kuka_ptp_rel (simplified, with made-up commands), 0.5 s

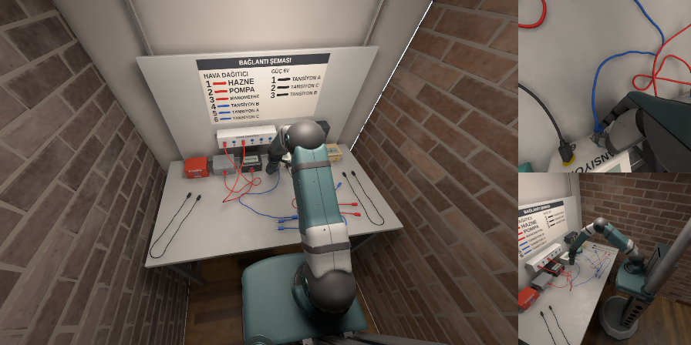R joints -1 52 91 18 -121, 673 -21 45, 56 -50 -66, -22 68 -70, 1, tips 17 35 124, 16 58 125, 6 45 63. Torso joints 724. Base. Head -7 50. Camera 15 164 811, 64 -8 -77, -12 -99 0

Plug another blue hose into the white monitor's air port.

PTP_REL {A1 0.07, A2 0.49, A3 -1.43, A4 1.32, A5 0.74}
GRIP(0.2)
SET_thumb({thumb_x 0.6, thumb_y 9.9, thumb_z -6.2})
SET_index({index_x 2.4, index_y -9.3, index_z -7.0})
